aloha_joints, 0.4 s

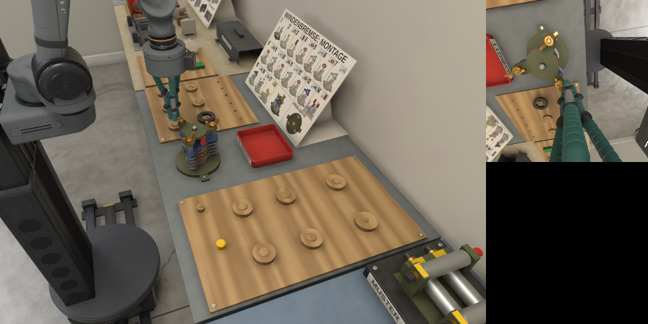R joints 64 -73 6 137 -12 43 55, 354 -111 994, 0 -1 -100, -84 -55 1, 2. Torso joints 795. Base. Camera 247 -908 1549, 27 68 -68, 94 -35 1
[1.124, -1.272, 0.100, 2.400, -0.210, 0.754, 0.958, 0.01, 0.795, 0.000, 0.000, 0.000]

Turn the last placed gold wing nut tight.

[1.119, -1.185, 0.197, 2.260, -0.203, 0.807, 0.604, 0.00, 0.795, 0.000, 0.000, 0.000]
